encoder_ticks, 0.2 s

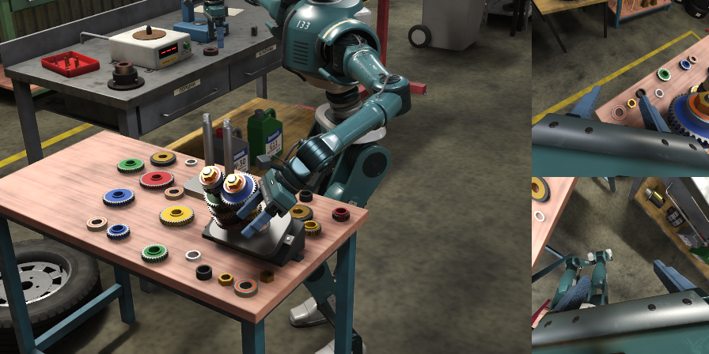R joints 109 89 -81 132 -70 110 -133, 279 -348 302, -1 0 -100, 0 -100 0, 110. L joints 88 87 -97 60 -50 48 -52, 489 666 202, 71 -12 -70, -16 -99 1, 69. Torso joints 415. Base. Camera 839 1906 985, -27 -84 -46, -95 32 -2
3287,3057,1121,3548,1248,3300,531,110,3048,3037,946,2731,1474,2597,1457,69,415,0,0,2048

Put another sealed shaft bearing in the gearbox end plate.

3283,3060,1117,3551,1242,3294,529,110,2967,3010,892,2706,1618,2514,1343,69,419,0,0,2048
